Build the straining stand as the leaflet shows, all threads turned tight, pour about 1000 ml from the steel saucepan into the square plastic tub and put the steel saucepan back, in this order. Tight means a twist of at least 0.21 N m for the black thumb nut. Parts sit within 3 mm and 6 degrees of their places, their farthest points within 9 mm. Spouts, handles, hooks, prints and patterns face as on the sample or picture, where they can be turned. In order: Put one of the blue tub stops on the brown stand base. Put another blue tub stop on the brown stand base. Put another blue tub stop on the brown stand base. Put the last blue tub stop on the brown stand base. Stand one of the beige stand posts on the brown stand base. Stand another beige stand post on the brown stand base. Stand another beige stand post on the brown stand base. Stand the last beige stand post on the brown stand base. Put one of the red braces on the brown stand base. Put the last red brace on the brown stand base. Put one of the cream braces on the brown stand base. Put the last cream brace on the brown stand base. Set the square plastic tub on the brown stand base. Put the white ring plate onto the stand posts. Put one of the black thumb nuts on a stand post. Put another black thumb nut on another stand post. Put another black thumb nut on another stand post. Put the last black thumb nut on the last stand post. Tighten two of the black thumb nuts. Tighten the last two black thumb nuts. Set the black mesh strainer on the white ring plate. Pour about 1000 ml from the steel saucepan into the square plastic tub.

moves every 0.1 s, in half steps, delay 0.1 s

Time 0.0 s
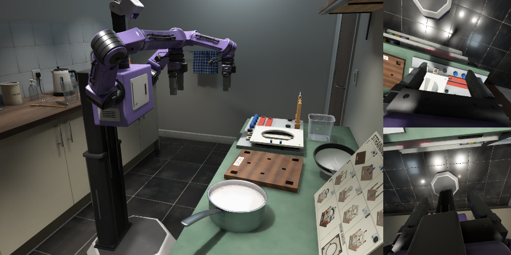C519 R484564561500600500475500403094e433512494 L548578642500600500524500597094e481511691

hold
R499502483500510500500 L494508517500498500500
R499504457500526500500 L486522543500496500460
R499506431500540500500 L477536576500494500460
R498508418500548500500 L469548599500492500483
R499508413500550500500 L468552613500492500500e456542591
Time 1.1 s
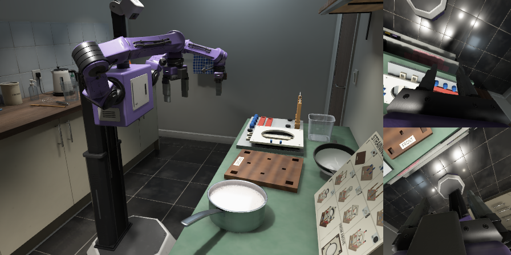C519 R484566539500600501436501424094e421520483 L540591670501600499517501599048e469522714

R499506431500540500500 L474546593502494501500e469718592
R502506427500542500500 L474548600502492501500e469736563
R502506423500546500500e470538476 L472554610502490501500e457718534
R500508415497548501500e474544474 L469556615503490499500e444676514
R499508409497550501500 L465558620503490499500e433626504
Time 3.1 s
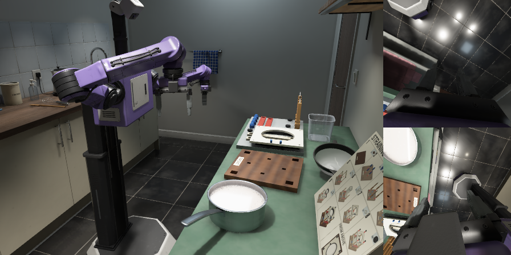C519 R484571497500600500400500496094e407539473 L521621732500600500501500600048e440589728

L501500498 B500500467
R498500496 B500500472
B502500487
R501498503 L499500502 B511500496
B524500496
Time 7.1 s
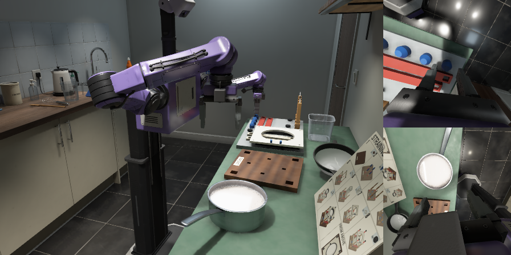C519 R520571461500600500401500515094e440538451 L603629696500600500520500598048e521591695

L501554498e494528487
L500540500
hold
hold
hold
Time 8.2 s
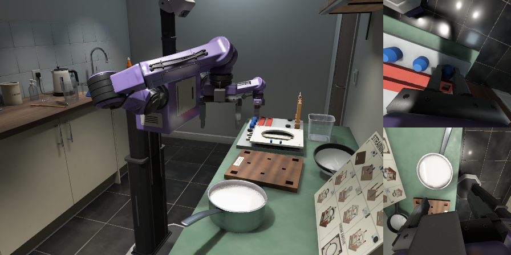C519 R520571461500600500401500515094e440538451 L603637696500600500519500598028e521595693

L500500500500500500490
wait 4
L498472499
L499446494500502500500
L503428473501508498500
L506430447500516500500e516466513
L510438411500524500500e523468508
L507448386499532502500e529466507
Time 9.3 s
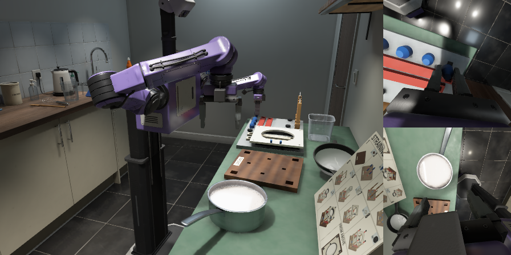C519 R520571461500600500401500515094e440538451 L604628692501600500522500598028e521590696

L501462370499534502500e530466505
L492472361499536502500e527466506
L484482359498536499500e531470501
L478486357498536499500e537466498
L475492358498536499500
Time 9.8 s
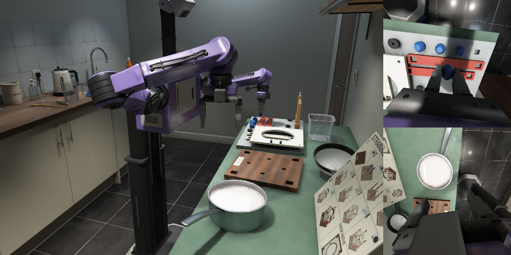C519 R521571461500600500401500515094e440538451 L604620667500600501544499590028e528583697

L473496357497536501500
L473498357497536501500
L473500357497536501500
L472500358497536501500
L471500360498536499500
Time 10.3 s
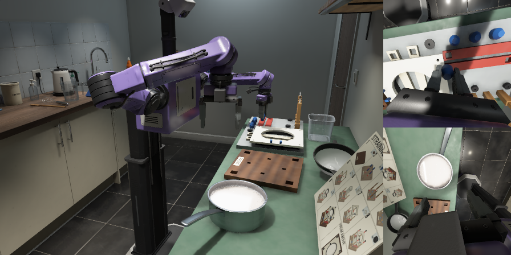C519 R521571461500600500401500515094e440539451 L599619638500600501565499576028e538571695

L471502360498534499500
L469502359498534499500
L468502358497536501500
L466502357497536501500
L465504359497536501500e567436381
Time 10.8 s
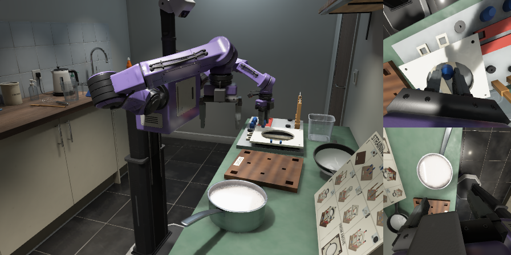C519 R520571461500600500401500515094e440538451 L593619610500600501582499558028e555543681

L465504359497536501500e562454378
L463506357497536501500e556470376
L463506357497536501500e548480374
L463510357496536500500e540490371
L465512359496536500500e531498370
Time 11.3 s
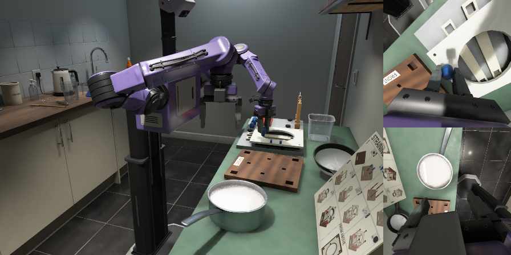C519 R520571461500600500401500515094e440538451 L586620581500600501594500535028e568532655

L466512357496536500500e525508369
L466514357497536501500e517516366
L466514357498536499500e510524366
L468516358498536499500e501528370
L468518358497536498500e494536373
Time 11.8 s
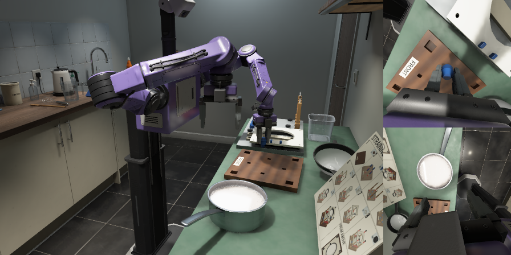C519 R520571461500600500401500515094e440538451 L579623553499600501599500511028e574533628

L469520359496536500500e486544374
L468522361497536501500e477552376
L470524362497536501500e468556380
L473526376498532499500e463558391
L477524395497526498500
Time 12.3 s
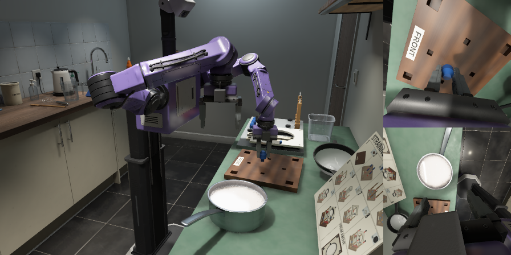C519 R520571461500600500401500515094e440538451 L572628525499600501599501485028e571542602

L485516431497518498500
hold
hold
hold
hold
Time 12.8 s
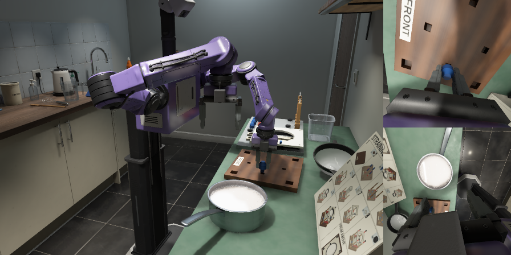C519 R520571460500600500401500515094e440538451 L569631511500600500596500473028e566549590

hold
hold
L501504498
L502508497
L501516498
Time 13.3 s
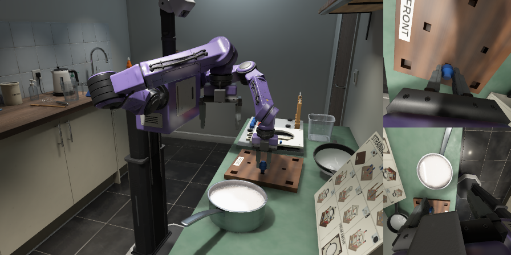C519 R520571461500600500401500515094e440538451 L569631510500600500596500473028e566549590

L501520498
L500524500
L500522500
L500522500
hold
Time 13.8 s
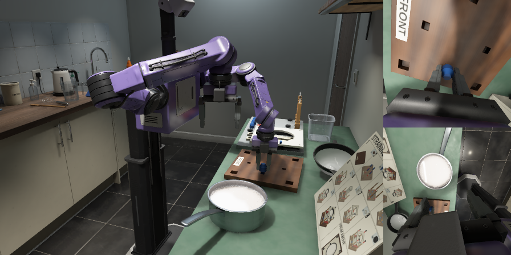C519 R520571461500600500401500515094e440538451 L569633510500600499596500473028e565550589

L501522498502502501500
hold
hold
hold
L501514498
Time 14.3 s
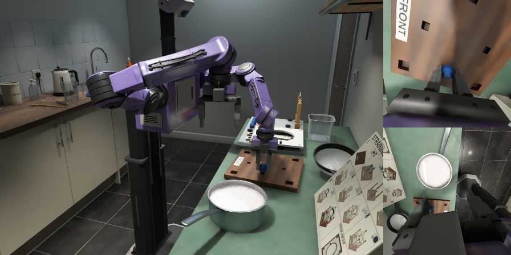C519 R520571461500600500401500515094e440539451 L569633510500600500596500473028e565551589

L501506498
L501498498
L501492498500502500500
L500490500500516500500
L500492500498528499500e506504509
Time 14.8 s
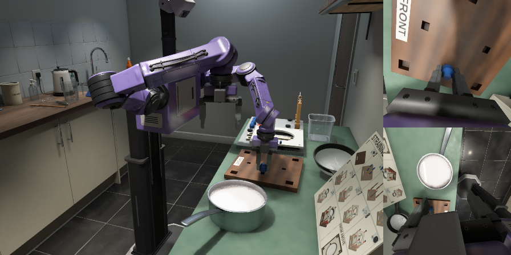C519 R521571461500600500401500515094e440539451 L569633510500600500596500472028e565550589

L499502502500528500500e506514506
L501514503
L502522501
L500524500
L500524500
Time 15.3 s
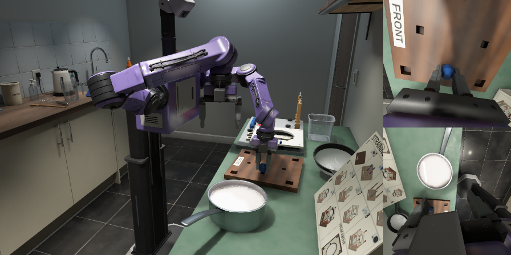C519 R520571461500600500401500515094e440539451 L569633510500600500591500459028e566552590

hold
hold
hold
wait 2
L501516498
L501508498
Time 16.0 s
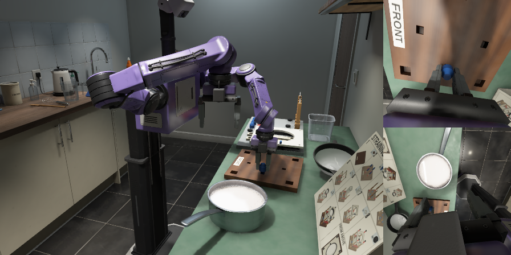C519 R520571461500600500401500515094e440539451 L569633510501600500591499460028e566552590

L501500498
L500492500499498502500
L501490498500484500500
L500492500498468499500
L500496500500456500500
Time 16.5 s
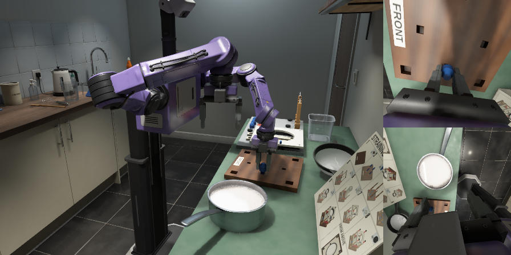C519 R521571460500600500401500515094e440539451 L569632510500600500592500461028e566551590

L500500500500454500500e497492498
L502508501500468500500
L500516500500482500500
L500522500
L500524500
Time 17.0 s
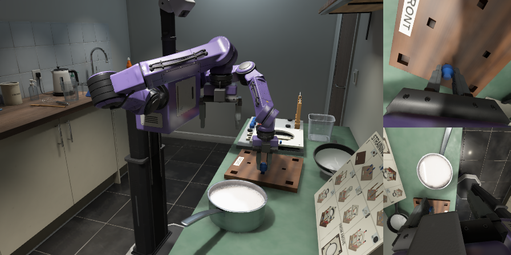C519 R520571461500600500401500515094e440538451 L569633510500600500599500486028e565549589

hold
hold
hold
L500516500
L500508500
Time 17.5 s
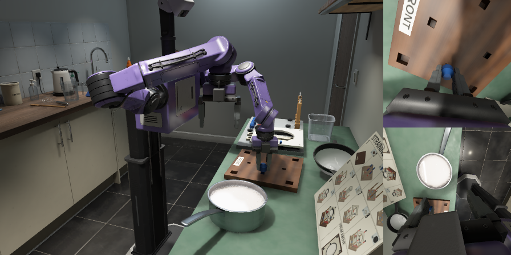C519 R520571461500600500401500515094e440538451 L569633510501600499599499487028e565549589

L500500500
L500494500502504501500
L500492500502516501500
L500492500500530500500
L499502502500528500500
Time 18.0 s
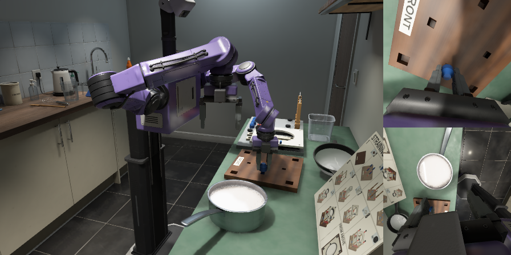C519 R521571460500600500401500515094e440538451 L569633510500600500599500484028e565549589

L500512500
L504514500
L506508499
L506506502
L505506503
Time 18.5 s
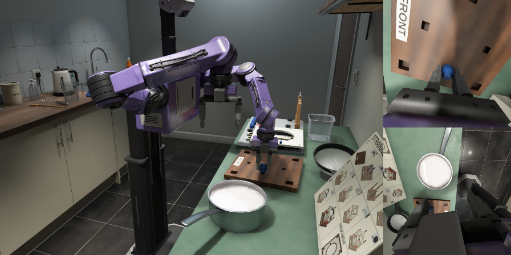C519 R520571461500600500401500515094e440538451 L569633510500600500596500472028e565550589

L501506506e506506509
L498506506e505502508
L497506505e502502504
L496504500e498500499
L496502495e496504495
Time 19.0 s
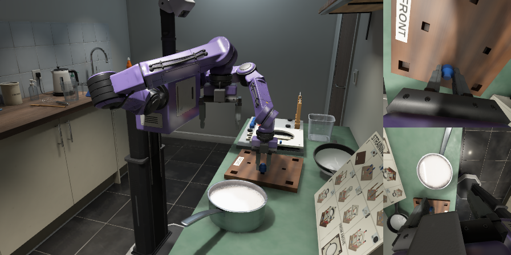C519 R520571461500600500401500515094e440538451 L569634511500600500596500472028e566550590

L497502493
L500502493
L504502493
L506502494
L507502497
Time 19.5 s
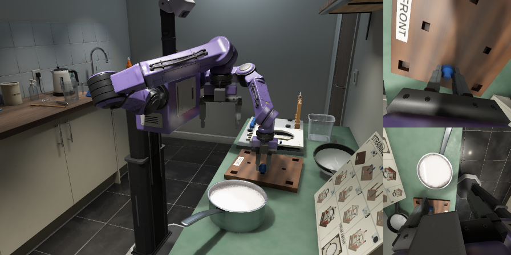C519 R520571461500600500401500515094e440539451 L569634510500600501596500473028e565551589

L506502499
L503502499
L501510498
L501516498
L501518498
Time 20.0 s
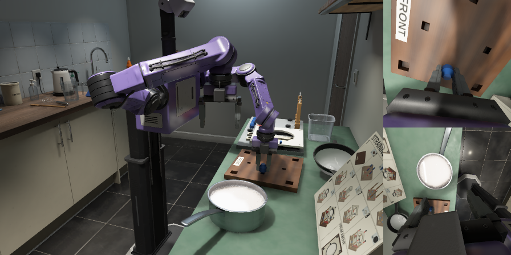C519 R520571461500600500401500515094e440539451 L569634510500600501596500473028e565551589

hold
hold
hold
hold
L501512498
L501518498
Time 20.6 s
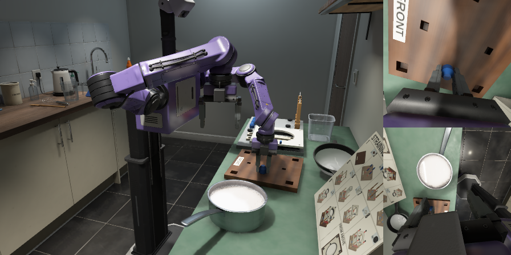C519 R520571461500600500401500515094e440539451 L569635510500600500596500472028e565552589

L501526498
L501526498
L501522498
hold
hold
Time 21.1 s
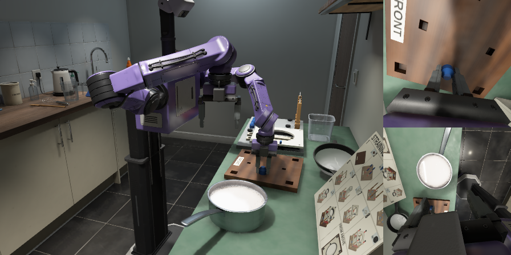C519 R520570461500600500401500515094e440538451 L569637510500600500596500472028e565553588

hold
L501512498
L501502498500500500520
L501500498
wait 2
L499490502
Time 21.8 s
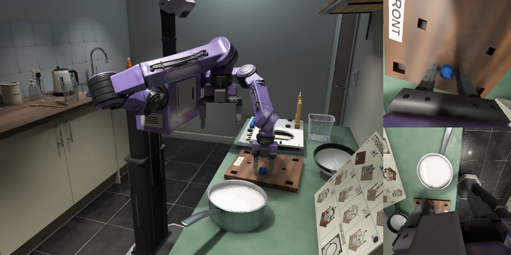C519 R521571460500600500401500515094e440539451 L569637510500600500596500472048e565552588

L499468502
L502444504e505470515
L505434518500494500500e512462529
L508444539500488500500
L519462574500480500500
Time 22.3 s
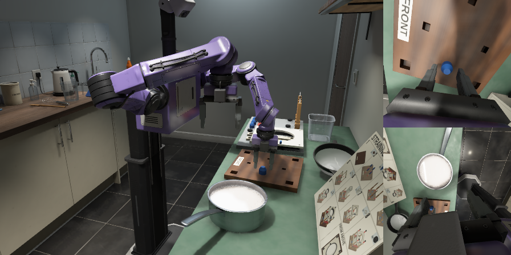C519 R521571460500600500401500515094e440538451 L569630511500600500596500473048e566548590

L527478603500472500500
L533486626499466502500e537452609
L534492636501462503500e532458620
L532492639501460503500e524464625
L532494639502460501500e515468624
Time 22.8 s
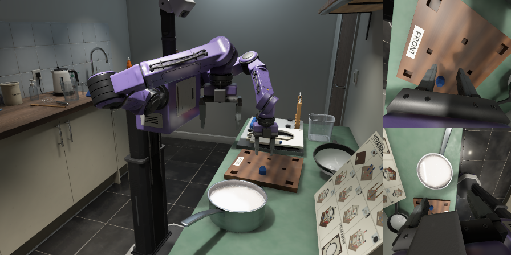C519 R521571461500600500401500515094e440538451 L574624530500600499600500492048e572538609

L533494640502460501500e505470625
L533494640502460501500e498476625
L533494640502462501500e490482627
L532494642502462501500e483490630
L532496642502462501500e474496629
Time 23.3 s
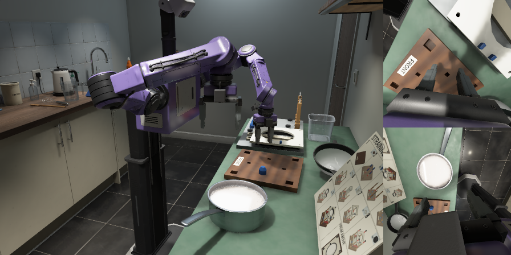C519 R520571461500600500401500515094e440539451 L581623559500600499598500520048e573532635

L532496642502460501500e467504629
L533498640503460499500e461514627
L533498640503460499500e453522624
L533500640503462499500e446536625
L532500642502462501500e437550624
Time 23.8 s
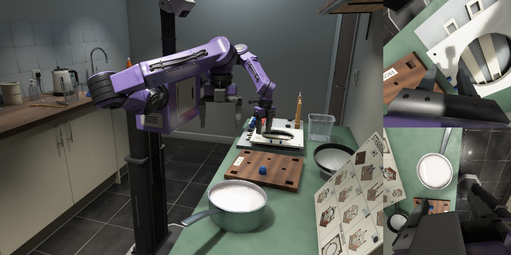C519 R520571461500600500401500515094e440538451 L588622587500600499589500546048e566534662

L531498641502460501500e429566621
L528498644502460501500
L525500642502460501500
L522502640502462501500
L517502640502462501500e406674565
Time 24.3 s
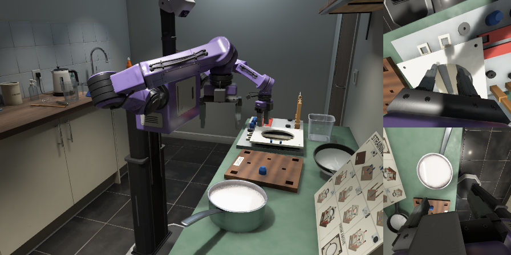C519 R520571461500600500401500515094e440538451 L593621613500600499575500566048e551548687

L516504641503462499500e405668541
L515506647504460500500e409632523
L512508651504460500500e417600511
L511510650503460502500e425572506
L509514649503460502500e434556503
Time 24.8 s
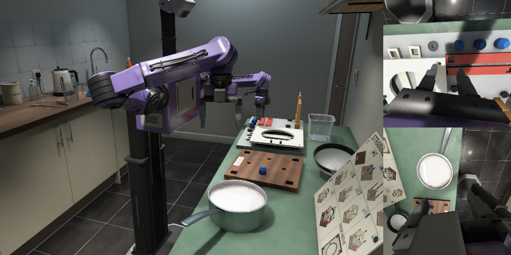C519 R520571461500600500401500515094e440539451 L597621644501600498552501585048e532580696

L507520647503460502500e443544499
L506526642504460500500e452538497
L503530628504464500500e460532496
L502528608503470499500e470526495
L500520571502480501500e483516496
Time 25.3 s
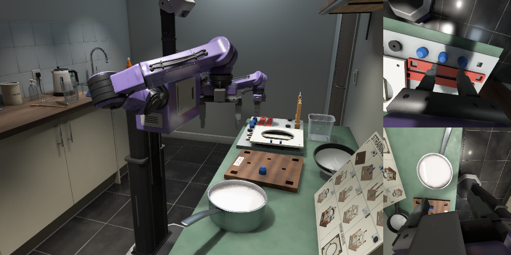C519 R520571461500600500401500515094e440539451 L598625672500600499527501596048e520590696

hold
L500504514
hold
hold
hold
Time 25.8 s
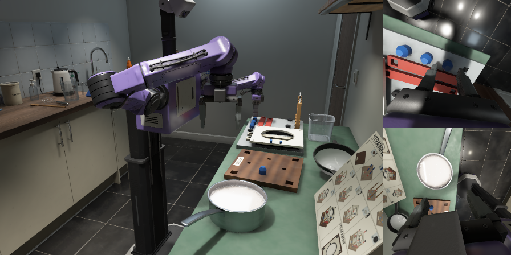C519 R521571461500600500401500515094e440539451 L598628682500600500519500598048e518592695

L500518500
L500538500500502500500
L500552500
L500554500e492532483
L500538500
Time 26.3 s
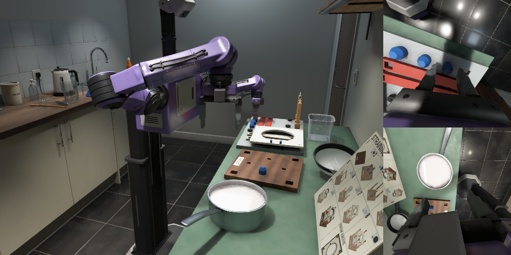C519 R520571461500600500401500515094e440539451 L598633682500600500519500598048e517594695

hold
L500506500
hold
hold
L500500500501500498460
L500500500500500500460
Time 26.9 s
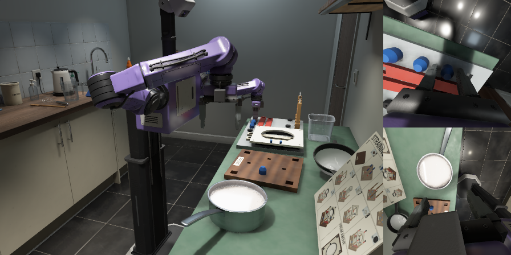C519 R520571461500600500401500515094e440538451 L598637682500600500519500598048e516597693

L500500500500500500471
hold
hold
hold
L500474500
L500448496500502500500
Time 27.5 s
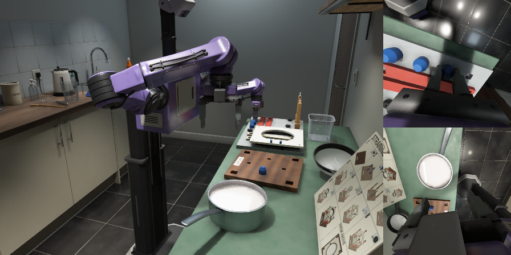C519 R520571461500600500401500515094e440538451 L598637682500600500519500598028e516597693

L506430475500508500500e520460517
L512434448500516500500e534458514
L517444414500526500500e546456510
L519454389500534500500e558452506
L515464369500540500500e562448504
